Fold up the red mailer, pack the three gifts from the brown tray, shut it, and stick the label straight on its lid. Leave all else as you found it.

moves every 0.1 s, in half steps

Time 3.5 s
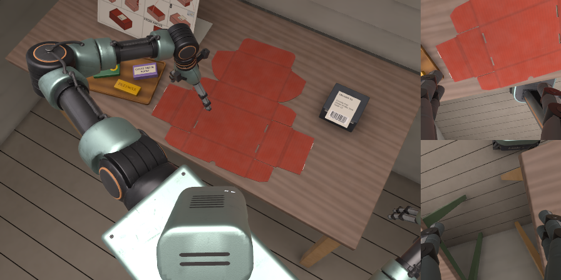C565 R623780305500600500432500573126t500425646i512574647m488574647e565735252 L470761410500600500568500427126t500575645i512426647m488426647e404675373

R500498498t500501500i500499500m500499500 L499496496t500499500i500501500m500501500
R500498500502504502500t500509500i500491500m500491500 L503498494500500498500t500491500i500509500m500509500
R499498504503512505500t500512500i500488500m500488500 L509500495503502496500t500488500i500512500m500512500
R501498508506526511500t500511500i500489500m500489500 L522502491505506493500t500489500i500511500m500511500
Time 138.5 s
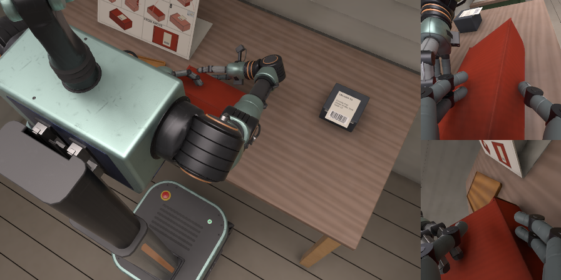C565 R481785443413541527548580536065t500459646i512540646m488542647e502729362 L469780419583554485466528410068t500547646i512462647m488460646e382738359

L503522505504500501500t500476497i500514498m500513499
Rm500496500 L500524498504502501500m500511499
Rm500495500 L495524491498500502500t500487498i500503499m500507500
L490526484490496502500t500495499i500496501m500504501
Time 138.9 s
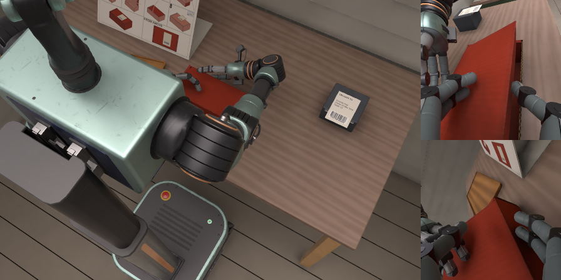C565 R481785443413541527548580536065t500459646i512540646m488542647e502729362 L469783418583554487466530411052t500536645i512472645m488462646e381738359

Rm500494500 L493524481481490505500t500500499i500493501m500502501
L495522479475486506500t500501500i500493501m500502500
L497518481469482505500t500501500i500494501m500502500
Rm500496500 L500514486469482505500t500501500i500495500
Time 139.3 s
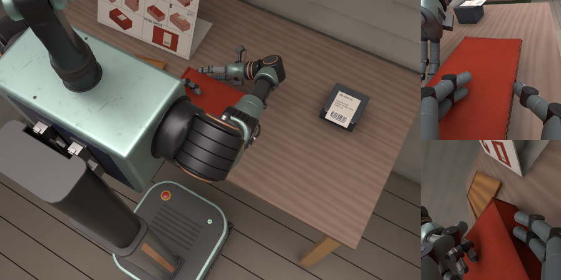C565 R481785443412541526548580535063t500459646i512540646m488538647e502729362 L468787415583554486475514404060t500539645i512465647m488459647e381737356

L501510490473484504500t500497500i500501500m500506500
Rm500501500 L503506492479488503500t500502500i500495500m500501500
Rm500503500 L501504494488492502500i500496500m500499500
Lt500503500
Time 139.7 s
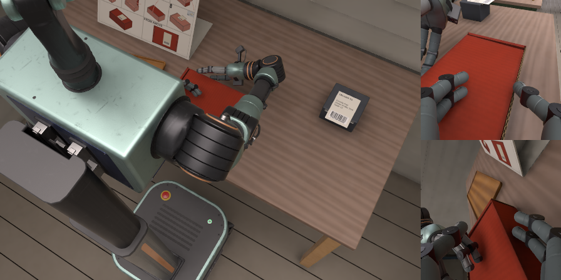C565 R481785443412541526548581535063t500459646i512540646m488539647e502729362 L469787414583554487482503402063t500540645i512461646m488459646e381737356

hold
Lm500501500
R500496500t500504500i500496500m500496500 L496506497t500496500i500504500m500504500
R506488501t500512500i500488500m500488500 L496502497t500495500i500505500m500505500
R516476502i500488500m500488500 L494498497t500495500
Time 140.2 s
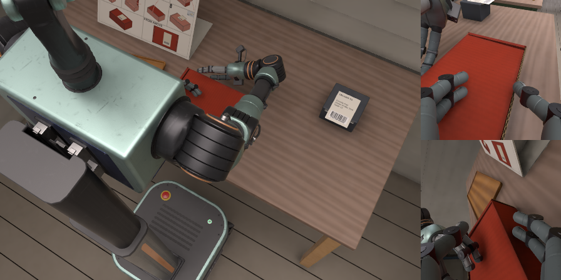C565 R482785443412541526548581535057t500462646i512537647m488536647e502729361 L469787415583554487482503402061t500538645i512462646m488460646e381737356

R531454507t500512500i500488500m500488500 L492488497t500495500i500505500m500505500
R546438505502500498500t500505499 L492476497t500495500i500505500m500505500
R564448489514498486500t500510498i500494499m500493499 L490464499t500495500i500505500m500505500
R580472468527494472500t500504500i500497500m500497500 L488458498t500495500i500505500m500505500
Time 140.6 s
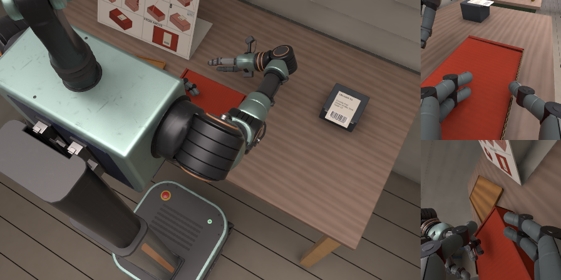C565 R489776444413542527549579536036t500473646i512526646m488525647e505730359 L467784414583554486482501402051t500534645i512467646m488464646e380737355

R587496448537492459500t500505499i500497499m500496499 L488454502t500495500i500505500m500504500
R592508437544492452500t500514495i500488497m500487496 L485452506t500495500i500505500m500504500
R591516435546492452500t500503500i500498500m500498500 L483464522500500502500t500495500i500505500m500504500
R595518433548492451500t500510497i500492498m500492498 L482476538499498504500t500495500i500505500m500504500
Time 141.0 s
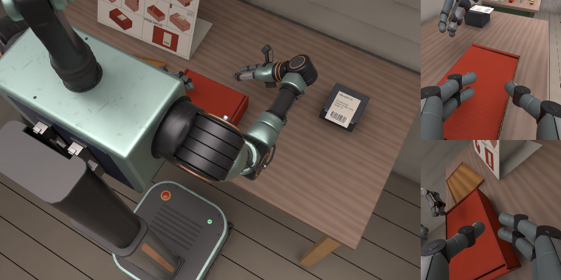C565 R510776432429559538568544559015t500485643i512518645m488516644e509736343 L464775416582555486482501402039t500527645i512473646m488470646e376737356

R593518435548492451500t500493503i500503502m500505502 L482490554499498504500t500495500i500505500m500504500
R593518435548492451500 L481498560501496504500t500495500i500505500m500504500
R593518435548492451500i500504502 L481502562501496506500t500495500i500505500m500504500
R593518435546492450500 L483502560501496506500t500495500i500505500m500504500
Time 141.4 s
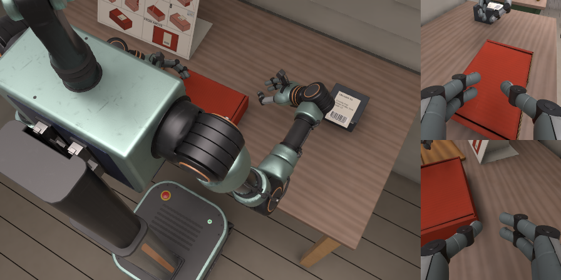C565 R528780421447565554572502569022t500480645i512519646m488519646e516737320 L461774427581557488484501401029t500522645i512478646m488474646e370739369

R593520433546492448500 L483504562501496506500t500495500i500505500m500504500
R593520433548492451500 L481504562501496504500t500495500i500505500m500504500
R588520436548492453500 L481502560499496504500t500495500i500505500m500504500
R586520440546492452500 L483502556499496506500t500495500i500505500m500504500
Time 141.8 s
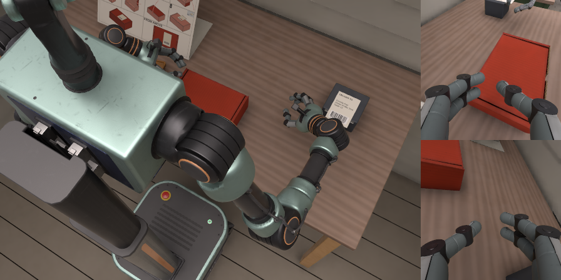C565 R550784406468558574558450564025t500478645i512521647m488521646e523731300 L457775442579561490487500401017t500515645i512484647m488479646e366739382

R581518444541494456500 L487502547t500495500i500505500m500504500
R579518445539494457500 L488502541501498504500t500495500i500505500m500504500
R577518447539494457500 L489500535t500495500i500505500m500504500
R575518449539494457500 L490500529502498502500t500495500i500505500m500504500
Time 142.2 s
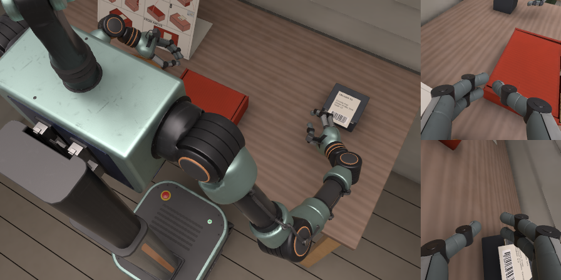C565 R567788395480544588535420548025t500478645i512521647m488521646e527727294 L455775451577563491488500401006t500510645i512490647m488483646e365738390

R570514452536494461500 L490500523500498502500t500496500i500505500m500504500
R552508465529496470500 L491500517500498502500t500497500i500505500m500504500
R532504478517498480500 L495500509m500504500
R511500492507500491500 Lm500504500
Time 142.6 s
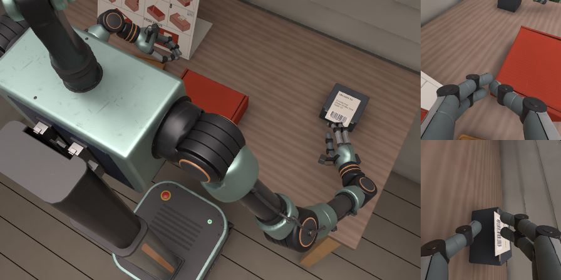C565 R578790387485529594515406532025t500478645i512521647m488521646e531727300 L454776455576564492489500401000t500506645i512495647m488487646e365738393

L498498500m500504501
Lm500504501
Lm500505500
Li500502499m500501499
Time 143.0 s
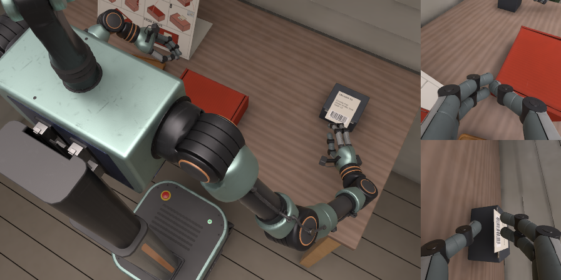C565 R579790387486529595514406531025t500478645i512521647m488521646e531727300 L454776455576564492489500401000t500506646i512495647m488492647e365738393

Lt500490495i500508496m500507496
R498498500 Lt500480489i500516492m500514493
R498498500 Lt500473482i500522487m500520489
Lt500480488i500517491m500514493
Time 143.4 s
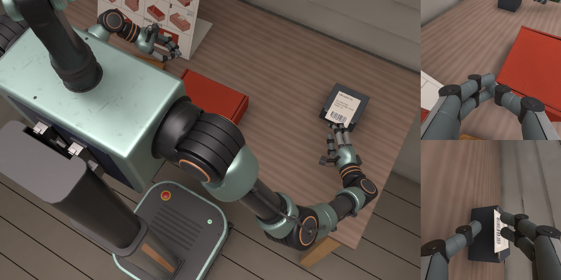C565 R579790387486529595514406531025t500478645i512521647m488521646e531727300 L454776455576564492489500401000t500500643i512498645m488497644e365738393

R498498500 Lt500488493i500511494m500508496
Lt500496497i500505498m500502499
Lt500502500i500499500m500497501
R503498507 Lt500503500i500499500m500497501
R509500518500498500500
R518502529
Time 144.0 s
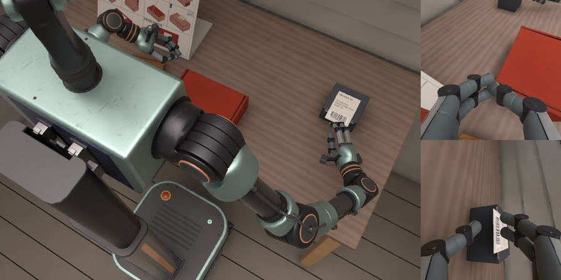C565 R579790388485529595514406531025t500478645i512521647m488521646e532727303 L454776455576564492489500401000t500503643i512496646m488494645e365738393

R521502536
R519502533
R518502529
R509500518
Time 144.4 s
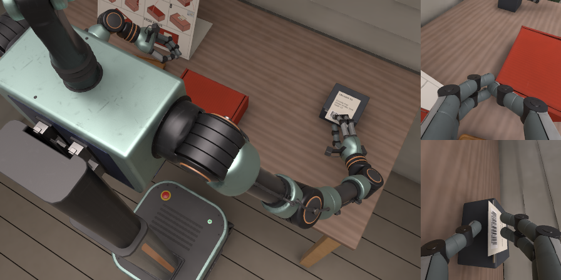C565 R584792396485529595514406531025t500478645i512521647m488521646e535727314 L454776455576564492489500401000t500504643i512497646m488493645e365738393

R503498509 Lm500500501
hold
Lm500501500
Li500499500
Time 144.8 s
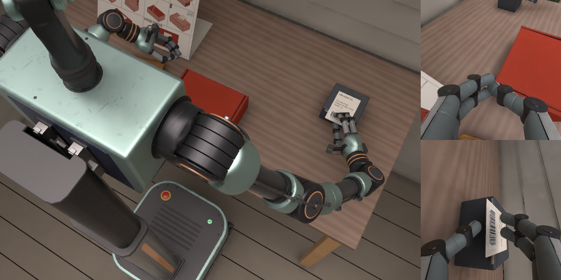C565 R585792397485529595514406531025t500478645i512521647m488521646e536726316 L454776455576564492489500401000t500504643i512497646m488493646e365738393

hold
Rt500505500i500495500m500496500
hold
Rt500505500i500495500m500496500
Rt500505500i500495500m500496500
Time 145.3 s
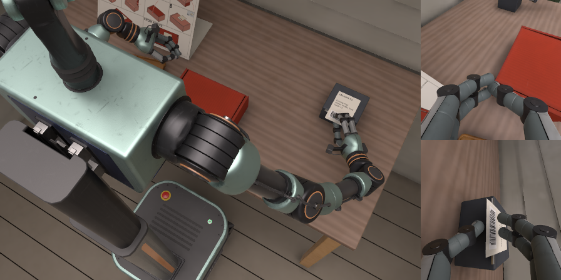C565 R585792397485529595514406531017t500482645i512516647m488517646e536726316 L454776455576564492489500401000t500504643i512496646m488494646e365738393

Rt500505500i500495500m500496500 Lt500501500
Rt500505500i500495500m500496500
Rt500505500i500495500m500495500
Rt500505500i500495500m500495500
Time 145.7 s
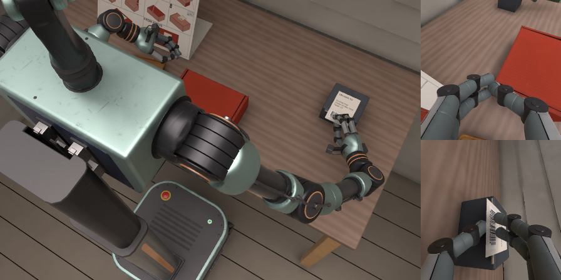C565 R585792397485529595514406531007t500488645i512511647m488513646e536726316 L454776455576564492489500401000t500504643i512496645m488494646e365738393

Rt500505500i500494500m500495500
Rt500505500i500494500m500495500
R498494498m500498500
R500486500t500503499i500498499m500498499
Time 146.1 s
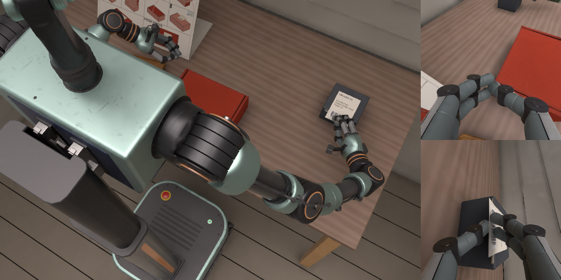C565 R585791397485529595514406531000t500492646i512507648m488510647e536726315 L454776455576564492489500401000t500504643i512496645m488494646e365738393

R502478502t500506497i500496497m500496498
R501470504t500508495i500493496m500494497
R503464507
R504458511500500502500i500491496m500495498
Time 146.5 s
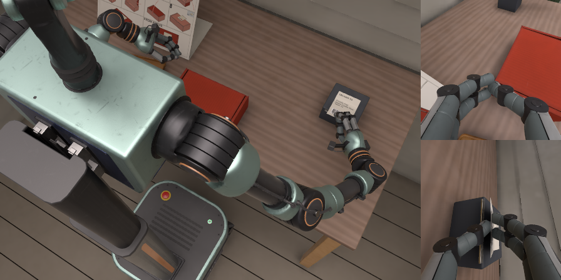C565 R585787397485529594514406531000t500493645i512507647m488507646e535726311 L454776455576564492489500401000t500504643i512496645m488494646e365738393

R506452511499500504500t500506498i500493498m500497499
R506446511499500504500m500496499
R506442511499500504500i500495498 Li500500501
R503434509499500504500 Lt500500501
